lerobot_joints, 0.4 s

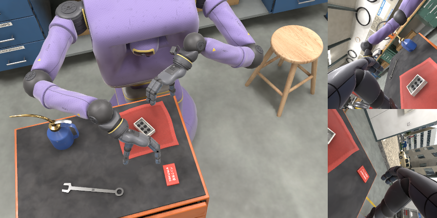R joints 100 32 -74 80 82 -55 -43, 696 -127 976, 55 -9 -83, 17 99 0, 83, tips 17 -9 105, 26 90 107, 7 90 107. L joints 77 23 -50 123 50 -72 17, 504 -13 1005, 39 -27 -88, -39 82 -42, 83, tips 16 9 104, 26 -90 107, 7 -90 107. Torso joints 216. Camera 1178 -136 1955, -55 10 -83, 25 97 -4
{"right_j1.pos": 100.3, "right_j2.pos": 32.0, "right_j3.pos": -74.0, "right_j4.pos": 80.5, "right_j5.pos": 81.8, "right_j6.pos": -55.5, "right_j7.pos": -43.4, "right_grip.pos": 100, "right_thumb_x.pos": 17.0, "right_thumb_y.pos": -9.1, "right_thumb_z.pos": 104.5, "right_index_x.pos": 26.3, "right_index_y.pos": 89.8, "right_index_z.pos": 106.7, "right_middle_x.pos": 7.2, "right_middle_y.pos": 89.8, "right_middle_z.pos": 106.7, "left_j1.pos": 77.2, "left_j2.pos": 23.4, "left_j3.pos": -50.3, "left_j4.pos": 123.1, "left_j5.pos": 49.8, "left_j6.pos": -71.9, "left_j7.pos": 16.9, "left_grip.pos": 100, "left_thumb_x.pos": 16.4, "left_thumb_y.pos": 9.5, "left_thumb_z.pos": 104.4, "left_index_x.pos": 26.3, "left_index_y.pos": -89.5, "left_index_z.pos": 106.5, "left_middle_x.pos": 7.2, "left_middle_y.pos": -89.5, "left_middle_z.pos": 106.5, "t1.pos": 216.1}

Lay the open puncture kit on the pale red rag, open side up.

{"done": true}
